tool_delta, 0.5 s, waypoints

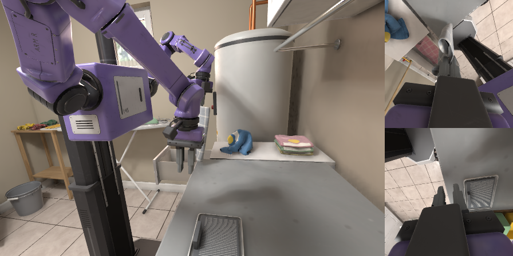R -35 239 466, -9 100 2, 97 9 -23, 21. L 23 113 790, -17 98 -9, -85 -19 -50, 5. Base. Camera 1222, -2 25 97, 100 6 0

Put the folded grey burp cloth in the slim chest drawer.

R500500500 L351487503471478565495 B500500500
